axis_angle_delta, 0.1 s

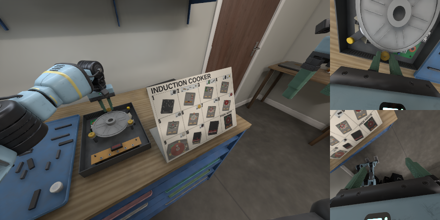R 402 -420 1155, 0 0 -100, 0 -100 0, 110. L 694 234 928, -2 -1 -100, -38 92 -1, 24. Base. Camera 203 -11 1306, 75 -10 -65, -13 -99 0

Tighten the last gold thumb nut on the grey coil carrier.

right position: 0.0 0.0 0.0
left position: 0.0 0.0 0.0; rotation: 0.01 -0.26 -0.96 0.1; gripper: 0.0
base: 0.0 0.0 0.0
